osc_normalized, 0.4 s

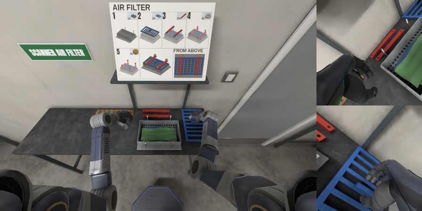R 598 -285 55, 0 0 -100, 100 0 0, 38, tips 15 21 124, 21 74 125, 4 74 125, -13 72 122, -28 74 109. L 501 193 172, 6 -3 -100, -94 35 -7, 26, tips 15 -27 124, 21 -67 125, 4 -68 125, -12 -68 122, -27 -70 109. Base. Head 0 49. Camera 112 0 789, 66 0 -75, 0 -100 0

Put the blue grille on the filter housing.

[0.006, -0.033, -0.126, 0.000, 0.002, -0.006, 0.32, 0.000, 0.000, 0.000, 0.000, -0.014, -0.003, 0.000, -0.014, -0.003, 0.000, 0.000, 0.000, 0.000, 0.000, 0.000, 0.000, 0.000, 0.000, 0.000, 0.000, 0.000, 0.45, 0.000, 0.000, 0.000, 0.000, 0.000, 0.000, 0.000, 0.000, 0.000, 0.000, 0.000, 0.000, 0.000, 0.000, 0.000, 0.000, 0.000, 0.000, 0.000, 0.000]
